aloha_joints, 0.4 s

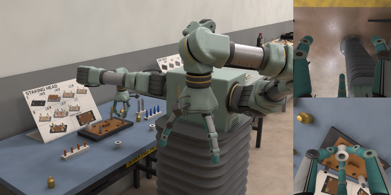R joints 100 64 92 115 63 93 -31, -99 -592 82, 0 0 -100, 100 6 0, 25, tips 0 -20 146, 17 10 146, -18 10 146. L joints 128 38 -104 88 -105 125 -54, 487 229 365, 0 0 -100, 51 -86 0, 142, tips 0 82 147, 71 -41 147, -71 -41 147. Torso joints 391. Base. Camera 1087 565 698, -74 -61 -30, -63 78 -2
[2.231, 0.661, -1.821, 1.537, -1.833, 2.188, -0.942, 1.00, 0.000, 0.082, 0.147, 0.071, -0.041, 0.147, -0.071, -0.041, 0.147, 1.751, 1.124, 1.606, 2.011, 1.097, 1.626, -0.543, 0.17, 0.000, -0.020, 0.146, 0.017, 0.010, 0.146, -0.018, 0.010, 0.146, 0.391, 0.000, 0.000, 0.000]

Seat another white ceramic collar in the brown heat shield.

[2.231, 0.661, -1.821, 1.537, -1.834, 2.188, -0.942, 1.00, 0.000, 0.082, 0.147, 0.071, -0.041, 0.147, -0.071, -0.041, 0.147, 1.724, 1.142, 1.717, 1.998, 1.184, 1.530, -0.513, 0.07, 0.000, -0.009, 0.141, 0.004, 0.003, 0.139, -0.004, 0.002, 0.138, 0.391, 0.000, 0.000, 0.000]
